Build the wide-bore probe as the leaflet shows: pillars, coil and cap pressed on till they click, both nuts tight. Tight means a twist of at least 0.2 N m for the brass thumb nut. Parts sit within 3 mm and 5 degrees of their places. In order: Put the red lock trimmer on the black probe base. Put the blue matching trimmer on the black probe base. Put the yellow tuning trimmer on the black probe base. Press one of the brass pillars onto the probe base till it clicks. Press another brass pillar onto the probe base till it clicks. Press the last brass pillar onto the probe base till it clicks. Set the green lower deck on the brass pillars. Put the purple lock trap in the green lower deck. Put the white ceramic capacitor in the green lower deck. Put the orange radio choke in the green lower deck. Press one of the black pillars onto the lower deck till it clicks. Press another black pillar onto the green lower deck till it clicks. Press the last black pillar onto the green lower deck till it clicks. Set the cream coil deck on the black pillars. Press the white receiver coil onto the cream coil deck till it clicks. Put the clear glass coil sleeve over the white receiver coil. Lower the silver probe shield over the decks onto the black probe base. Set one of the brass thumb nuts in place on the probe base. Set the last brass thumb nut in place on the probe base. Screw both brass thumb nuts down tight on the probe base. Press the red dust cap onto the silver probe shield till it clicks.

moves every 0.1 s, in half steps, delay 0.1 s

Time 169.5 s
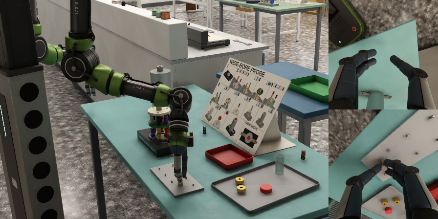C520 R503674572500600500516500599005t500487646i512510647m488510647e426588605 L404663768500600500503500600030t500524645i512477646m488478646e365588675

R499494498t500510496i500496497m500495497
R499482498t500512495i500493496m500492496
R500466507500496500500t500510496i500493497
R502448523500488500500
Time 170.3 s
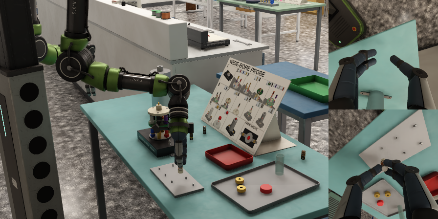C520 R504664579500600499505501600002t500490644i512509646m488509646e421587604 L404663768500600500503500600030t500524645i512477646m488478646e365588675

R515452604502452499500
R513454602503452500500
R509454600503452500500
R504456596503452500500
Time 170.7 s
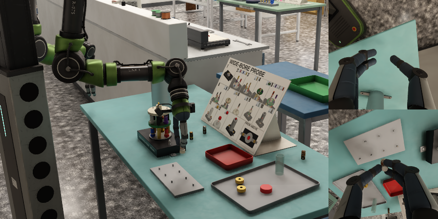C520 R506655597500600499478501598002t500490644i512509646m488509646e419587598 L404663768500600500503500600030t500524645i512477646m488478646e365588675

R499456596502452499500
R492456593502450499500
R486456592501450502500
R481456591501452502500
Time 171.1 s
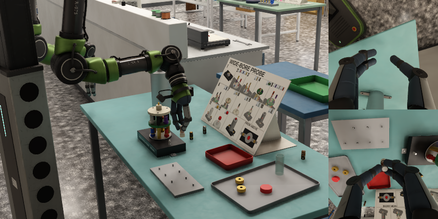C520 R506648614501600499451501587002t500490644i512509646m488509646e420586592 L404663768500600500503500600030t500524645i512477646m488478646e365588675

R475456591503452500500
R469456590503452500500
R462456590503452500500
R456456592501452502500
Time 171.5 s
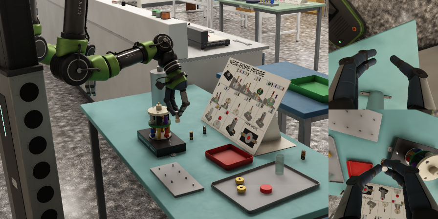C520 R503640629501600499429501570002t500490644i512509646m488509646e422586588 L404663768500600500503500600030t500524645i512477646m488478646e365588675

R450454594501452502500
R447452596501452502500
R447456596503454500500
R451466591503460500500
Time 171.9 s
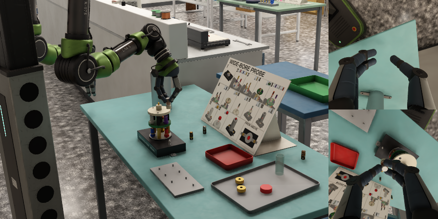C520 R495633645500600499412501547002t500490644i512509646m488509646e428587585 L404663768500600500503500600030t500524645i512477646m488478646e365588675

R459484573501470502500
R473504545501480502500
R487514522
R495512506
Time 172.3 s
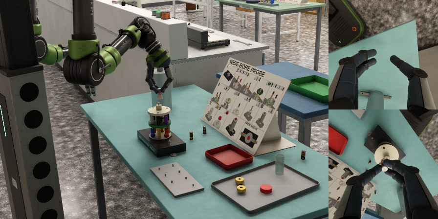C520 R487629658500600500404501529002t500490644i512509646m488509646e433588587 L404663768500600500503500600030t500524645i512477646m488478646e365588675

hold
hold
hold
hold
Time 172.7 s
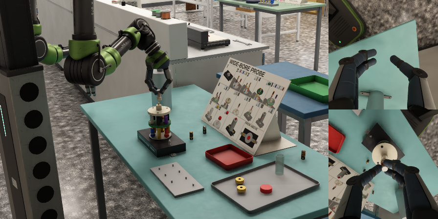C520 R487631659500600500404500527002t500490644i512509646m488509646e433588587 L404663768500600500503500600030t500524645i512477646m488478646e365588675

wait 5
R494500499501500502500
R494504499
R494508499
R496512498t500508497m500491497
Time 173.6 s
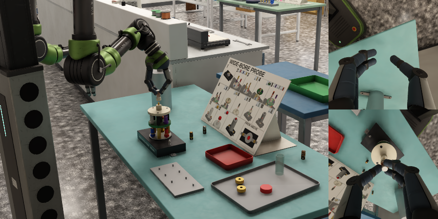C520 R486631659499600501404499527002t500490644i512509646m488509646e433588587 L404663768500600500503500600030t500524645i512477646m488478646e365588675

R499512498
R499514498
R499514498
R499514498
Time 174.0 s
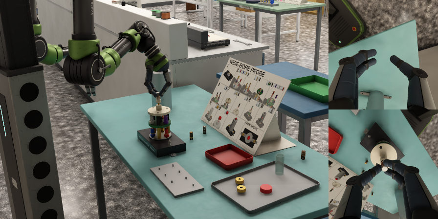C520 R486633659499600501404499527002t500489645i512509646m488509647e433588586 L404663768500600500503500600030t500524645i512477646m488478646e365588675

R499512498
R499510498
R499508498
R499506498
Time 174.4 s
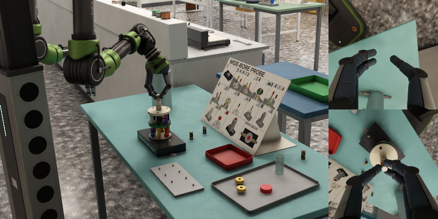C520 R486635659499600501404499527002t500489645i512509646m488508647e433588586 L404663768500600500503500600030t500524645i512477646m488478646e365588675

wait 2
R499502498t500506497i500495498m500494497
R499500498t500502499i500498499m500498499
Rt500499500i500501500m500501500
R499498498t500498500i500502500m500502500
Rt500497500i500504500m500503500
R499496498t500496500i500505500m500505500
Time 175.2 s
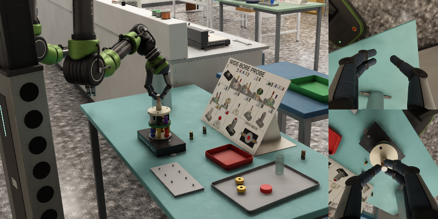C520 R486636659499600501404499527006t500487645i512510646m488510646e433588586 L404663768500600500503500600030t500524645i512477646m488478646e365588675

R499488498t500495500i500507500m500509500
R500478497m500508500
R505466494t500492500i500509500m500510500
R516462485t500493501i500507501
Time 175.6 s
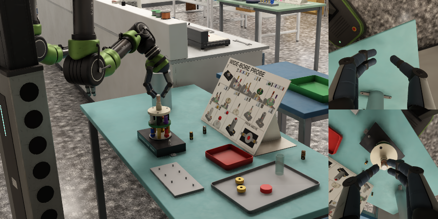C520 R486633659499600501404499527018t500482645i512517646m488518646e433588586 L404663768500600500503500600030t500524645i512477646m488478646e365588675

R539472469
R563490451
R587508436t500499500
R600520426i500501500
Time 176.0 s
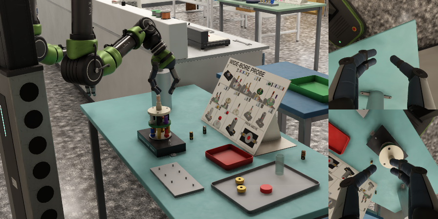C520 R494630654499600501404499527030t500476646i512523647m488523646e431588587 L404663768500600500503500600030t500524645i512477646m488478646e365588675

R606526421
R609530419
R609530419
R609530419
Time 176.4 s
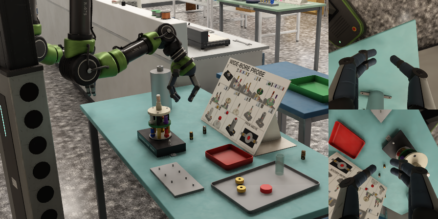C520 R512634641498600501404498527031t500476645i512523647m488523646e428588592 L404663768500600500503500600030t500524645i512477646m488478646e365588675

R608530417
R608530417
R608530417
R609528419499498498500
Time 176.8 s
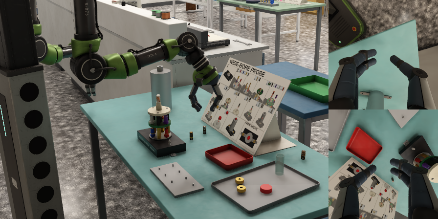C520 R531639628498600501404498527031t500476645i512523647m488523646e434589599 L404663768500600500503500600030t500524645i512477646m488478646e365588675

R611528418
R611528418
R609530419
R609528419
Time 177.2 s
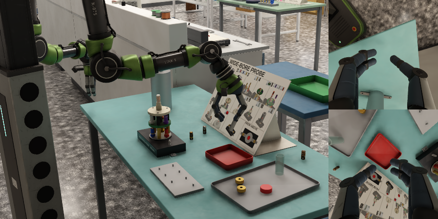C520 R550644614498600501404498527031t500476645i512523647m488523646e447589604 L404663768500600500503500600030t500524645i512477646m488478646e365588675

R609528419498500497500
R609528419
R609530422
R606530424
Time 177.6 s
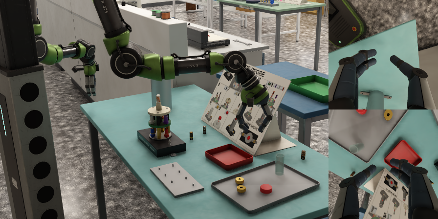C520 R569650601498600500404498527031t500476645i512523647m488523646e464586603 L404663768500600500503500600030t500524645i512477646m488478646e365588675

R593534431
R577538443
R550536463
R524530482
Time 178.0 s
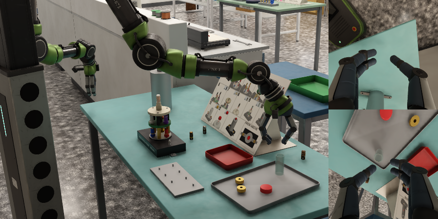C520 R584656590499600500404499527031t500476645i512523647m488523646e483579600 L404663768500600500503500600030t500524645i512477646m488478646e365588675

R506518495
hold
hold
hold
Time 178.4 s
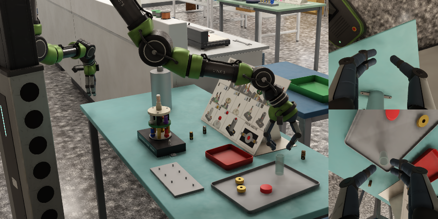C520 R586660588499600500404499527031t500476645i512523647m488523646e488577599 L404663768500600500503500600030t500524645i512477646m488478646e365588675

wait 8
R497496500
hold
hold
hold
R497518500
R497536500500500497500
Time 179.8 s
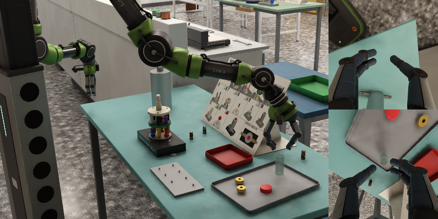C520 R586659588499600500404499527031t500476645i512523647m488523646e488577599 L404663768500600500503500600030t500524645i512477646m488478646e365588675

R497546500
R497544500
R497532500
R497520500t500504500i500496500m500496500
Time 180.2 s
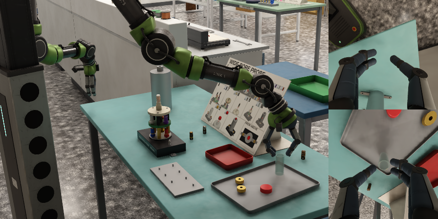C520 R586666588500600500404500527031t500476645i512523647m488523646e490575599 L404663768500600500503500600030t500524645i512477646m488478646e365588675

R497510500t500505500i500495500
R497506500t500505500i500495500m500495500
Rt500505500i500495500m500495500
Rt500501500i500499500m500500501
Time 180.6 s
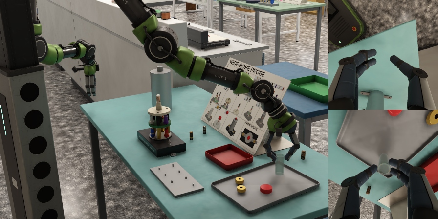C520 R586669588500600500404500527024t500479646i512520647m488520646e493574598 L404663768500600500503500600030t500524645i512477646m488478646e365588675

Rt500503499i500497499m500498499
Rt500507497i500494498m500495498
hold
Ri500494498
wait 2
R497488500
R496476501
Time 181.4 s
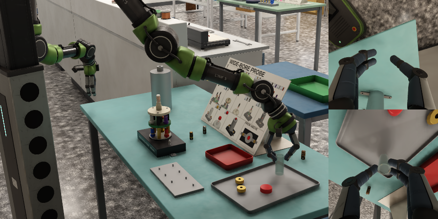C520 R586669588500600500404500527021t500481645i512519647m488519646e493573598 L404663768500600500503500600030t500524645i512477646m488478646e365588675

R486454508
R470438520500498500500
R444428539
R422426556500496500500
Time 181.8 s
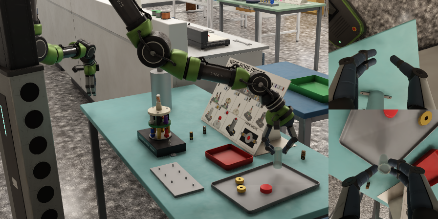C520 R584662590500600500404500526021t500481645i512519647m488519646e486577599 L404663768500600500503500600030t500524645i512477646m488478646e365588675

R404432569
R396438575498496501500
R393444577500496503500
R391446578501496502500
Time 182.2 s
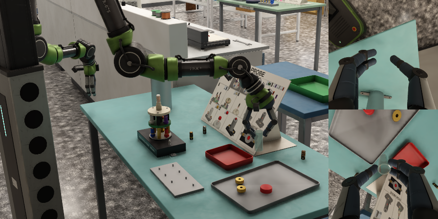C520 R568651601501600500403501524021t500481645i512519647m488519646e467585603 L404663768500600500503500600030t500524645i512477646m488478646e365588675

R390446577501496502500
R390446577501496502500
R391448578501496502500
R391448578501494502500
